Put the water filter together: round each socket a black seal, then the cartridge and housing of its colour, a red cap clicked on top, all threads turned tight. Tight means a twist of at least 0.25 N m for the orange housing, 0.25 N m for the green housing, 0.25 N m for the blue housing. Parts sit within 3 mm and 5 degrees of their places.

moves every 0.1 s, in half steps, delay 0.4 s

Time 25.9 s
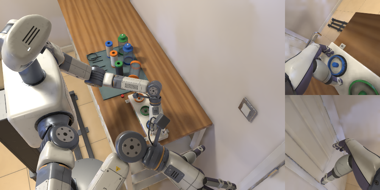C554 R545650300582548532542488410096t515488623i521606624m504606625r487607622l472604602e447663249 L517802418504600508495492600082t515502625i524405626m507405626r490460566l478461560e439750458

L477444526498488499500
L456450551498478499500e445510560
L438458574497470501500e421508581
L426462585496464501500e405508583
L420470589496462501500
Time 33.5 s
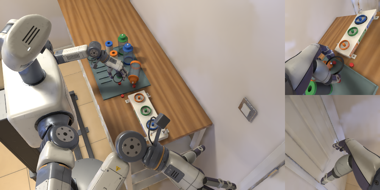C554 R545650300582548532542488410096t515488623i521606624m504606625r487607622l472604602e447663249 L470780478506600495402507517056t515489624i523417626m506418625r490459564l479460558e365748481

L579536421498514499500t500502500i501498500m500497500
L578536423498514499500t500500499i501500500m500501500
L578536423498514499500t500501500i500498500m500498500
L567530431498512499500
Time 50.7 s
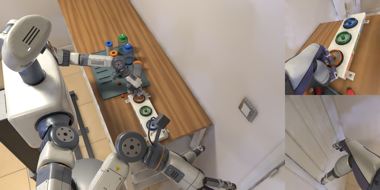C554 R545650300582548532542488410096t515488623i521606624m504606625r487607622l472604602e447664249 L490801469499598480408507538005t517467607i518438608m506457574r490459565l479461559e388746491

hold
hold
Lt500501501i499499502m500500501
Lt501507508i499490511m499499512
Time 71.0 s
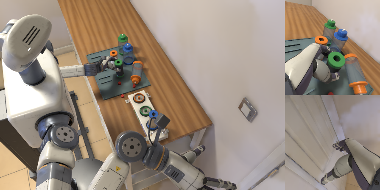C554 R545650300582548532542488410096t515488623i521606624m504606625r487607622l472604602e447664249 L465788514578562509511500401043t514483624i524425625m506424625r490459558l479459552e350749465

L551468416499540502500
L554480413499540502500e536486552
L555488411500540500500e543492548
L555494411500540500500e549496542
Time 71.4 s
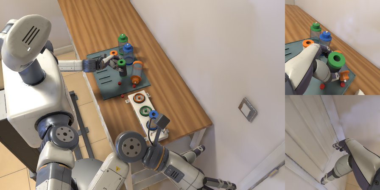C554 R545650300582548532542488410096t515488623i521606624m504606625r487607622l472604602e447663249 L473777500578562490487500401043t515483624i524425625m506424625r490459557l478458551e350742477

L555498411500540500500e556502535
L555500409500540500500e565504532
L556502407502540501500e570506529
L555502409502540501500
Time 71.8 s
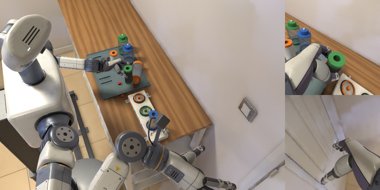C554 R545650300582548532542488410096t515488623i521606624m504606625r487607622l472604602e447664249 L483773482572563470461500408043t515483624i524425625m506424625r490458556l478458551e358741486

L557508409500540500500
L557516411500540500500
L553520416500538500500
L545520428500532500500
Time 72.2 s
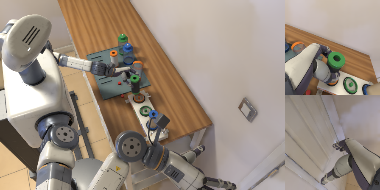C554 R545650300582548532542488410096t515488623i521606624m504606625r487607622l472604602e447664249 L495773461559563450435501424043t515483624i524425625m506424625r490458556l478458551e371742491

L531516451500522500500
hold
hold
L497498501
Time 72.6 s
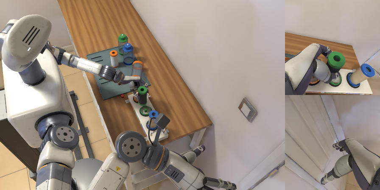C554 R545650300582548532542488410096t515488623i521606624m504606625r487607622l472604602e447664249 L505777444545564437419501442043t515483624i524425625m506424625r490458556l478458551e386744493

hold
L500502500
L502514501501500503500
L502526501
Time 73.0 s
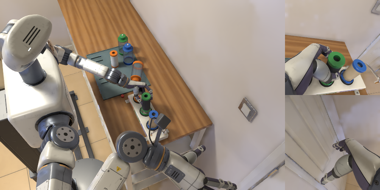C554 R545650300582548532542488410096t515488623i521606624m504606625r487607622l472604602e447664249 L506778441542563435416500446043t515483624i524425625m506424625r490458556l478458551e390744493

L502530501
L498528499
L498526499
L498524499502500501500e501504496
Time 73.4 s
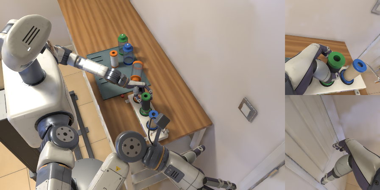C554 R545650300582548532542488410096t515488623i521606624m504606625r487607622l472604602e447664249 L507781441542564436416500446043t515483624i524425625m506424625r490458556l478458551e390745493

L500516500
hold
hold
hold
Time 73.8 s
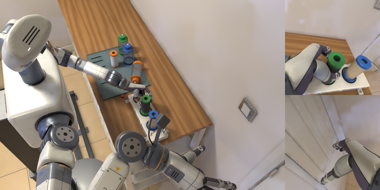C554 R545650300582548532542488410096t515488623i521606624m504606625r487607622l472604602e447664249 L506785441542564436416500446043t515483624i524425625m506424625r490458556l478458551e390746491

L500500500t501489499i499505500m500506499r500499500
Lt500496500i500502500m500502500
Lt500501500i500499500m500499500r500501500
Lt500503500i500497500m500497500r500501500
Lt500505500i500495500m500495500
Lt500507500i500492500m500492500r500501504l500501504
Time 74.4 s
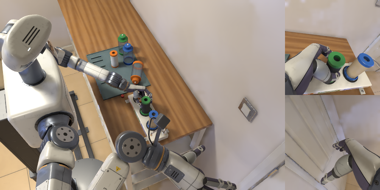C554 R545650300582548532542488410096t515488623i521606624m504606625r487607622l472604602e447664249 L506787441541565436416500446044t515484625i524425625m506424626r490457556l478458551e390746491

Lt500505500i500494500m500494500l500501503
Lt500502500r500501507l501502505
Ll500500503
Lr500500504l500500503
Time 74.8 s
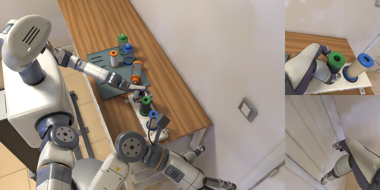C554 R545650300582548532542488410096t515488623i521606624m504606625r487607622l472604602e447664249 L506787441541565436416500446058t515490625i524418625m506417626r490459558l478459553e390746491

Ll500500502
Lr500500502
Ll501501502
hold
